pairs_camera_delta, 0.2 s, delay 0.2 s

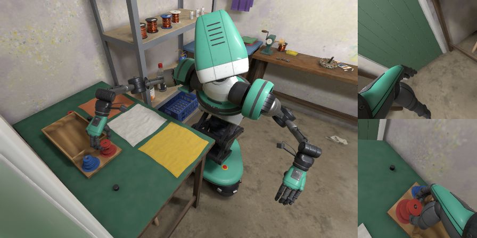R -341 110 819, 1 73 68, -42 62 -66, 39, tips 15 19 124, 24 74 126, 6 72 125, -10 43 56, -22 42 51. L 474 323 825, 1 73 68, 59 -56 58, 96, tips 15 12 123, 21 -106 124, 4 -106 125, -13 -107 122, -28 -104 102. Base. Camera 1488, -1 -73 -68

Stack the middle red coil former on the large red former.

R: position x=+1 y=+7 z=+7 rotation rx=+0.0 ry=+0.0 rz=+0.0 grip=-15 thumb thumb_x=+1 thumb_y=+17 thumb_z=-3 index index_x=-1 index_y=-10 index_z=-1 middle middle_x=+0 middle_y=-8 middle_z=-3 ring ring_x=+0 ring_y=+0 ring_z=+0 little little_x=+0 little_y=+0 little_z=+0 | L: position x=+0 y=+0 z=+0 | base forward=+0 left=+0 turn_left=+0.0
